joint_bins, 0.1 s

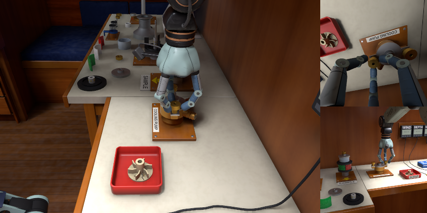R joints 7 36 68 1 66 -40, 583 -68 91, -1 0 -100, 84 54 -1, 31, tips 0 -24 146, 20 12 147, -20 11 146. Torso joints 210. Camera 436 -530 410, 19 80 -56, 98 -22 2

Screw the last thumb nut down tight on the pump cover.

128 129 127 128 129 88 54 128 128 128 128 128 128 128 128 128 128
